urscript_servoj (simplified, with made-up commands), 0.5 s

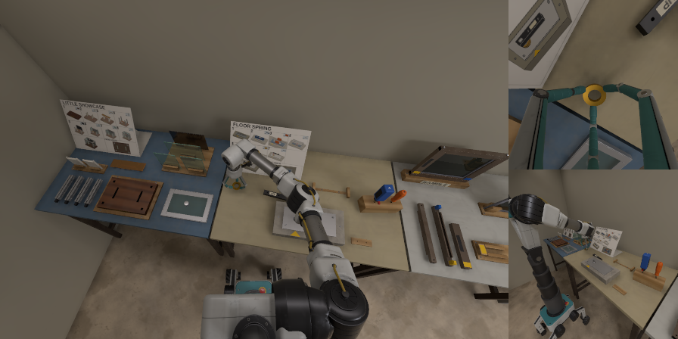R joints 63 3 -69 51 -124 86 50, 600 88 39, 1 0 -100, -100 9 -1, 40, tips 0 -23 199, 24 14 199, -24 14 199. Torso joints 430. Base. Camera 52 -3 1159, 50 -1 -87, -1 -100 0
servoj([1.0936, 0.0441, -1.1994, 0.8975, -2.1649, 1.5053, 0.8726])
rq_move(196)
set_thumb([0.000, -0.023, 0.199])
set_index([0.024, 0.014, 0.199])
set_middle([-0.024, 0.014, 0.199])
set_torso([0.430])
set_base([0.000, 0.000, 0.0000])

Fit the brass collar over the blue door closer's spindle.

servoj([1.0455, 0.3880, -1.1924, 1.4245, -2.0825, 1.6338, 1.0275])
rq_move(218)
set_thumb([0.000, -0.013, 0.197])
set_index([0.010, 0.006, 0.195])
set_middle([-0.011, 0.006, 0.195])
set_base([0.000, 0.000, 0.0001])
